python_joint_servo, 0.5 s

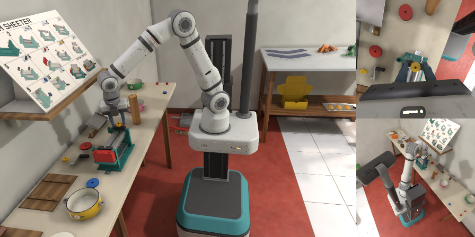R joints 58 17 108 -13 57 106, 272 -423 137, -18 -7 -98, -38 92 1, 38. Torso joints 399. Base. Camera 1151 75 713, -84 -20 -51, -20 98 -6
arm.servo_j([1.018, 0.305, 1.884, -0.224, 1.001, 1.854])
arm.gripper.move(0.038)
torso.move(0.399)
base.move(0.000, 0.000, 0.000)

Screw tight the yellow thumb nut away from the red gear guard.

arm.servo_j([1.104, 0.289, 1.900, -0.003, 0.952, 0.569])
